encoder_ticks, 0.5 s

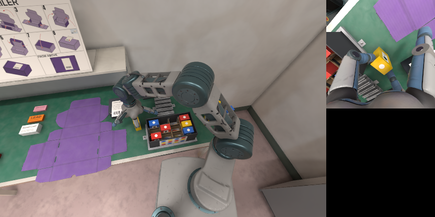R joints 22 -94 38 85 0 57 46, 356 364 91, 0 0 -100, 91 42 0, 47, tips 0 -32 156, 118 0 143, 0 35 157, -118 0 143. Torso joints 582. Base. Head 6 56. Camera 11 171 742, 56 6 -83, 11 -99 0
2297,983,2479,3017,2051,2697,2575,47,0,-32,156,118,0,143,0,35,157,-118,0,143,582,0,0,2048,2122,2684

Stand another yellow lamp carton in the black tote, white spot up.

2269,1012,2389,2988,2051,2815,2546,32,0,-20,152,105,0,153,0,15,150,-105,0,153,582,0,0,2048,2122,2684
